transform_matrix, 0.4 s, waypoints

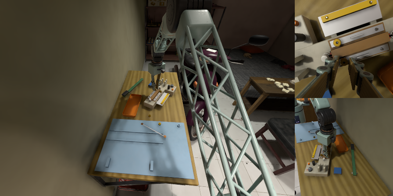R 937 217 96, 0 0 -100, -62 78 0, 27. Camera 63 217 760, 73 6 -68, 9 -100 0
matrix: -0.781 -0.624 -0.003 0.937 -0.624 0.781 0.003 0.217 0.000 0.005 -1.000 0.096; gripper: 0.027

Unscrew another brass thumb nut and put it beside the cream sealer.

matrix: -0.781 -0.624 -0.001 0.936 -0.624 0.781 0.004 0.217 -0.002 0.004 -1.000 0.094; gripper: 0.000
